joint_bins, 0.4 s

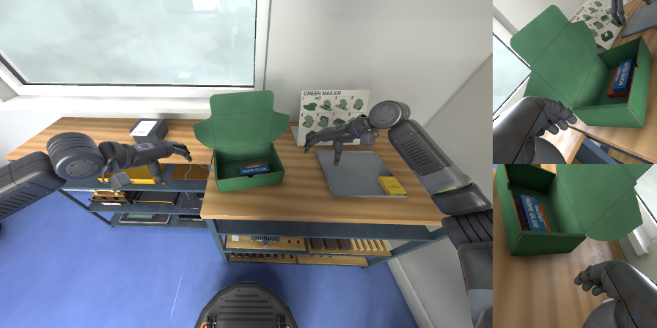R joints 61 49 -39 87 83 -78 -28, 552 -270 101, 0 0 -100, 59 81 0, 94, tips 15 -8 124, 21 101 125, 4 101 125, -13 102 122, -28 101 104. L joints 62 74 -54 126 75 -47 12, 454 216 138, 20 -16 -97, -74 62 -26, 83, tips 15 3 124, 21 -95 125, 4 -96 125, -13 -97 122, -27 -97 106. Torso joints 233. Base. Head 0 42. Camera 124 0 519, 68 0 -74, 0 -100 0

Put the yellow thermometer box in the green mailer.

100 166 145 144 121 150 165 249 128 128 128 128 128 128 128 128 128 128 128 128 128 128 128 128 128 128 128 128 128 128 221 128 128 128 128 128 128 128 128 128 128 128 128 128 128 128 128 128 128 128 128 128
